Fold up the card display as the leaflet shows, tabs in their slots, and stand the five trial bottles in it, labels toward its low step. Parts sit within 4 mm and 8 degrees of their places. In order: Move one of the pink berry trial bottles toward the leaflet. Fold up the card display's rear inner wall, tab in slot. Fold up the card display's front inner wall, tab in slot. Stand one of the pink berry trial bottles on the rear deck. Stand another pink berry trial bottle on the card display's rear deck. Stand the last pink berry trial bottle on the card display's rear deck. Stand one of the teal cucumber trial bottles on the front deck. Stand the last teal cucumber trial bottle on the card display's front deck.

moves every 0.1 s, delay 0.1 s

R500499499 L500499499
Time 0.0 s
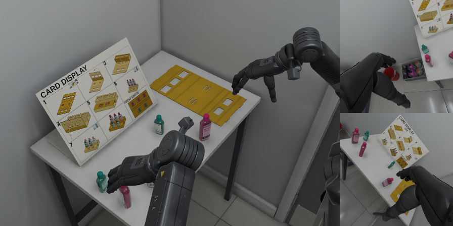C546 R567692452500600500405500531096t515488623i521606624m504606625r487607622l472604602e648695448 L486692368500600500595500469096t515512623i521394624m504394625r487393622l472396602e500666284

hold
Ri501500500r500489501l500498501
Ri502500500m501500500r500458494l502476507
Rm502500500r502436467l506446496
Rm502500500r503448447l507438468
Ri501500500r502476454l504461454
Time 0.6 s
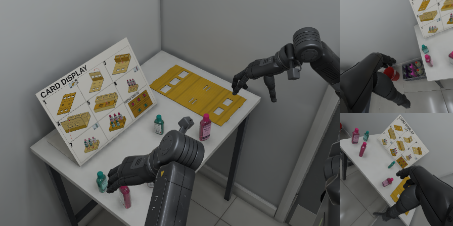C546 R567692452500600500405500531096t515488623i523605624m505606625r488565615l474579609e648695448 L486692368500600500595500469096t515512623i521394624m504394625r487393622l472396602e500666284

Rr501496475l502487462
Rr500500493l500501484
Ri500498501r500500496l501500495
R499503500502500504500t500506501i500491501m500494500l501500497
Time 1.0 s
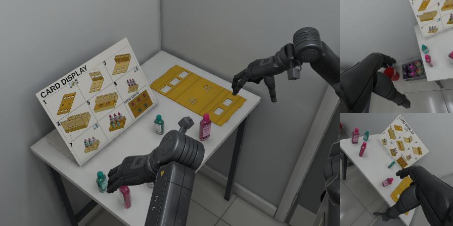C546 R567692452500600500405500531096t515488623i524605624m506606625r490540568l478539562e648695448 L486692368500600500595500469096t515512623i521394624m504394625r487393622l472396602e500666284

R497510503504500511500t500511501i500486501m500488500r500500499
R492521506505500516500t500512501i500488500m500488500l500500499
R485531509505500516500t500513500i500490499m500488500
R476537511504500511500t500513500i500489500m500488500
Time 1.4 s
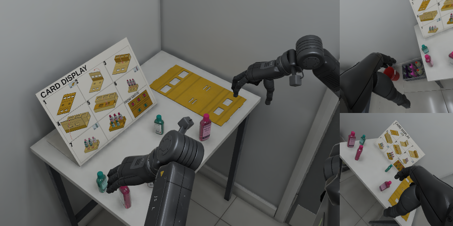C546 R565696453488599504406487531081t515498624i524592626m506596625r490540566l479539560e653702444 L486692368500600500595500469096t515512623i521394624m504394625r487393622l472396602e500666284

R467538513t500513500i500488500m500488500
R461536516t500512500i500494500m500488500
R458532519500500499500t500504500i500495500m500495500e483478516
R458530524499500497500t500503500i500497500m500495500e476473520
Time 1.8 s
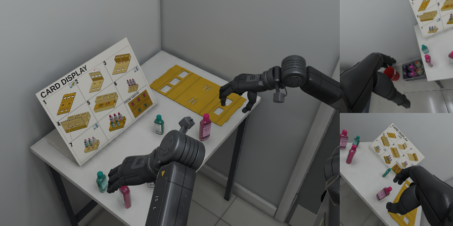C546 R553711459478597507407477530053t515513624i523580625m506582625r490540566l479539560e655705442 L486692368500600500595500469096t515512623i521394624m504394625r487393622l472396602e500666284

R460527529498500494500t500498500i501500500m500499500e468473522
R468525530498501494500t500507499i500497500m500495499r500500499l500500499
R479526527499501494500t500502500i500499500m500498500r500501500l501500500
R490520518t500506500i499496500m500497500
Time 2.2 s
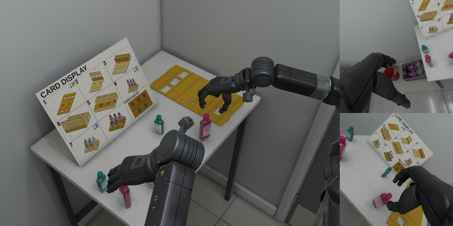C546 R537723470485599504406484530048t515515624i524578625m506578625r490540566l478539560e644694450 L486692368500600500595500469096t515512623i521394624m504394625r487393622l472396602e500666284

R497509508500500498500t501512498i499493499m500494499r500501498l501501498
R500500501t500499500i500501500m500501500r500500501l500501500
Ri501502500r500500501l500500501
Rl500499501
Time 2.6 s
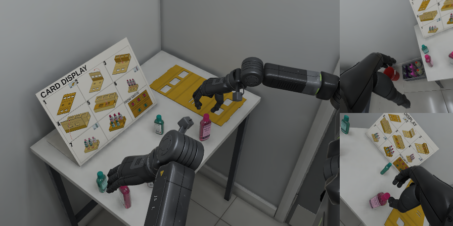C546 R535729475489599504406488531033t516525623i523572625m506572625r490541565l479540558e640691452 L486692368500600500595500469096t515512623i521394624m504394625r487393622l472396602e500666284

Ri500501500
hold
R500498498
R500497498
hold
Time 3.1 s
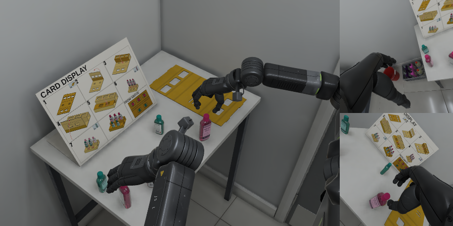C546 R535729474489599504406488531044t515517624i523576625m506576625r490541566l479539560e640691452 L486692368500600500595500469096t515512623i521394624m504394625r487393622l472396602e500666284

hold
hold
R502509498
R502519498
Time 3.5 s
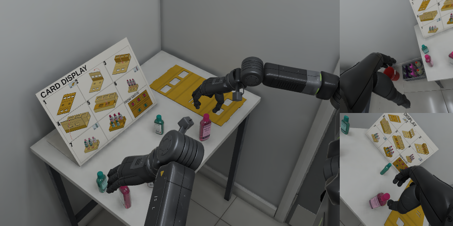C546 R535728474489599504406488531044t515517624i523576625m506576625r490541566l479539560e640691452 L486692368500600500595500469096t515512623i521394624m504394625r487393622l472396602e500666284

R503524499
R502522499
R502516499
R501511499500500501500
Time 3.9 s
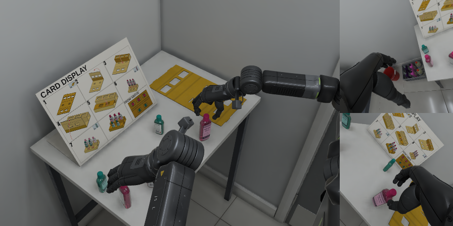C546 R535738474489599504406488531044t515517624i523576625m506576625r490541566l479539560e641692451 L486692368500600500595500469096t515512623i521394624m504394625r487393622l472396602e500666284

hold
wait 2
Rt500503500i500498500m500497500
Rt500505500i500495500m500495500
hold
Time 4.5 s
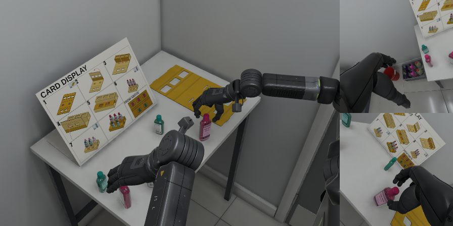C546 R536740474488599504406487531043t515517624i523576625m506576625r490541566l479539560e641692451 L486692368500600500595500469096t515512623i521394624m504394625r487393622l472396602e500666284

Rt500504500i500496500m500495500
Rt500504500i500496500m500495500
Ri500496500m500495500
Rt500503500i500496500m500495500
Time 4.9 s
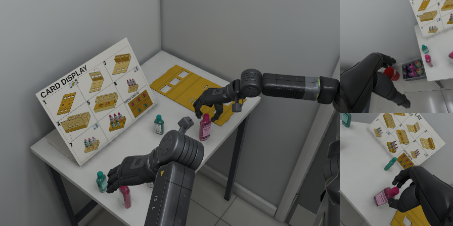C546 R535740474488599504406487531032t515523624i523570625m506570625r490541566l479539560e641692451 L486692368500600500595500469096t515512623i521394624m504394625r487393622l472396602e500666284

Rt500504500i500496500m500495500
Ri500496500m500495500
Rt500504500i500496500m500495500
Rt500504500i500496500m500495500
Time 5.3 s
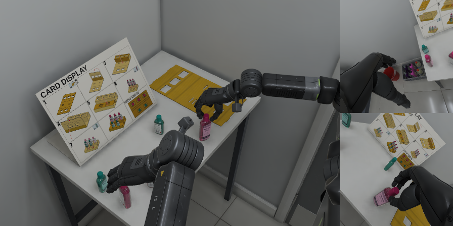C546 R535740474488599504406487531022t515527624i523565625m506563625r490541566l479539560e641692451 L486692368500600500595500469096t515512623i521394624m504394625r487393622l472396602e500666284

Rt500504500i500496500m500495500
Rt500499500i500495500m501500500
Rt500501500i500499500m500499500
Rt500506498i500499499m500497498r500500499
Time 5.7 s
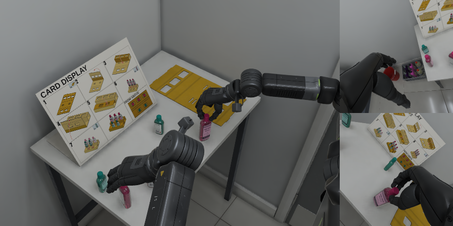C546 R535740474488599504406487531017t515529625i524561626m506560626r490541566l479539560e641692451 L486692368500600500595500469096t515512623i521394624m504394625r487393622l472396602e500666284

Rt501512497i499498499m500495498r500500497l500500498
Rt501510498m500496498l501500497
Rt500508498i499496499r500500497
Rm500496498r500500497l501501497
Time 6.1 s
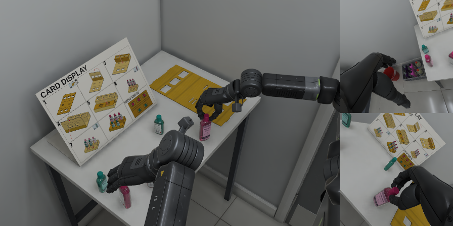C546 R535740474488599504406487531015t516530624i523562625m506560625r490540564l479539558e641692451 L486692368500600500595500469096t515512623i521394624m504394625r487393622l472396602e500666284

Rm500495498r500500497
Rr500500497l500500498
Rr500500497l500500498
R493492499
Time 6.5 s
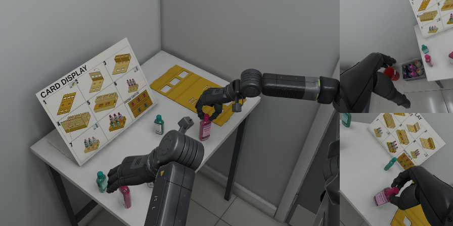C546 R535740474488599504406487531015t516530624i523561625m507559625r490540561l479539555e641692451 L486692368500600500595500469096t515512623i521394624m504394625r487393622l472396602e500666284

R480479500r500501497l500501498
R464476501t500509498l500501498
R451486501
R450494493t501511497i500495498r499501498l500501499
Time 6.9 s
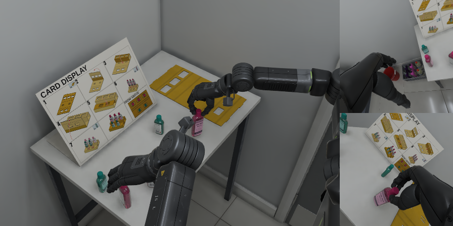C546 R526734475488599504406487531015t516530624i523561625m507559625r490541557l479540552e634686454 L486692368500600500595500469096t515512623i521394624m504394625r487393622l472396602e500666284

R457490480m499495498l500501499
R469487464
R479490451i499495499r500502499
R484501451
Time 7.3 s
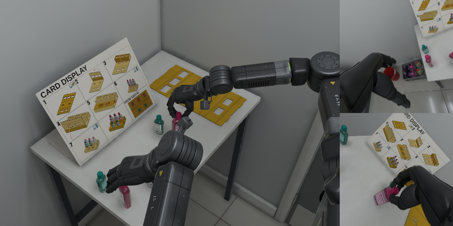C546 R509731465488599504406488531015t516530624i524561625m506559625r490542556l478541551e617674456 L485692368500600500595500469096t515512623i521394624m504394625r487393622l472396602e500666284

R483514459
R486518474e475488497
R492510487e486492498
hold
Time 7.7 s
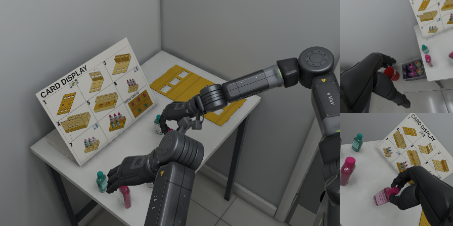C546 R503736451488599504406488531015t516531624i524561625m506559625r490543556l478541551e608669455 L486692368500600500595500469096t515512623i521394624m504394625r487393622l472396602e500666284

hold
hold
hold
hold
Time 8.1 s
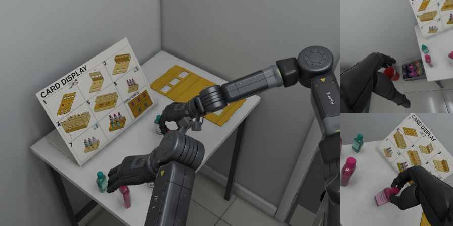C546 R504736451488599504406487531015t516531624i524561625m506559625r490543556l478541551e607668455 L486692368500600500595500469096t515512623i521394624m504394625r487393622l472396602e500666284

R500503499
R500506500e495498499
R501507500e496497499
R500503499e497496499
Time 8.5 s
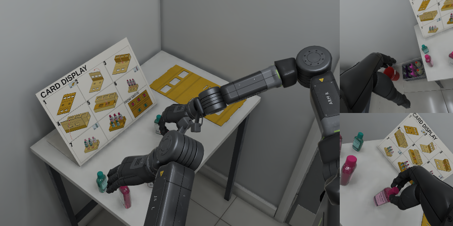C546 R503738451488599504406487531015t516531624i524561625m506559625r490543556l478541551e606668455 L486692368500600500595500469096t515512623i521394624m504394625r487393622l472396602e500666284

R501502498e497497499
R501502498t500508498i499496499m500496499e499500500
Rt500503500i500499500m500499500e499501500
Rt500499500i500501500m500501500
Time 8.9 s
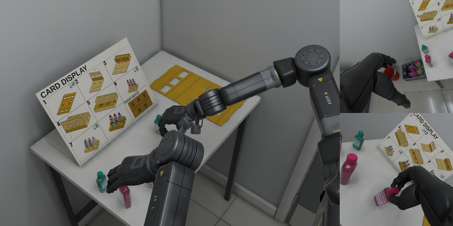C546 R503740451488599504406487531015t516530624i524561626m506559625r490543556l478541551e605667454 L486692368500600500595500469096t515512623i521394624m504394625r487393622l472396602e500666284

Rt500499500i500501500m500501500
Rt500498500i500502500m500502500
Rt500498500i500503500m500503500
Rt500494500i500507500m500508500r500499501l500499501
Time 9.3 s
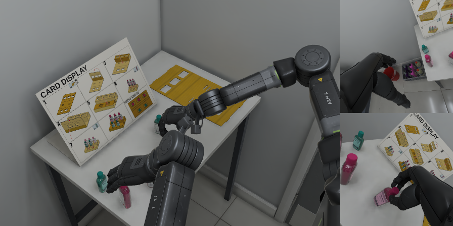C546 R503740451488599504406487531019t515528624i524563626m506561626r490543556l478541551e605667454 L486692368500600500595500469096t515512623i521394624m504394625r487393622l472396602e500666284

Rt500493500i500507500m500509500r500499502l501498503
Rt500496500r500498506l501498505
Rr500499504
Rr500498506
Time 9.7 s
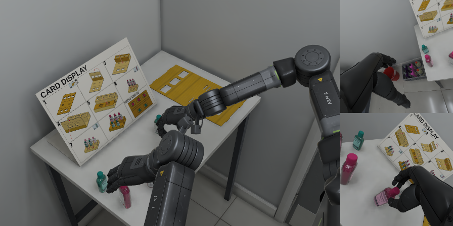C546 R503740451488599504406487531033t515522624i524570626m506570626r490542560l479539554e605667454 L486692368500600500595500469096t515512623i521394624m504394625r487393622l472396602e500666284

Rr500499505l500500502
Rm501500500
Rl500500502
Rr500500501
Rl500500502
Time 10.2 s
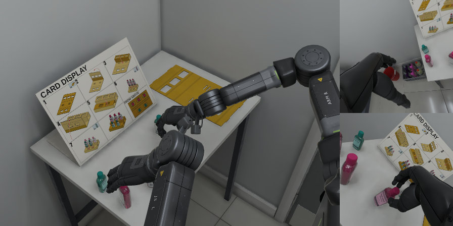C546 R503740451488599504406487531033t515523624i524570626m507571626r490540565l478539558e605667454 L486692368500600500595500469096t515512623i521394624m504394625r487393622l472396602e500666284

hold
hold
Rl501500501
hold
R501499499
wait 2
R501496499 L501497498
R501490499e498485497 L501491498e500503504
R501482498e497473495 L502482498e501503507
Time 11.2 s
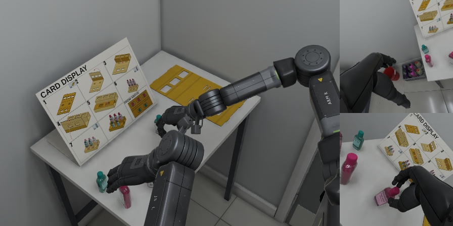C546 R503740451488599504406487531033t515523624i524570626m507571626r490540566l479539560e605667454 L486692368500600500595500469096t515512623i521394624m504394625r487393622l472396602e500666284

R501474498e496466494 L502475498e503499509
R501473499e497467495 L502474498e504493508
R501474499e496467495 L501475499500500501500e505489506
R501476499e496468495 L500476499e505487505
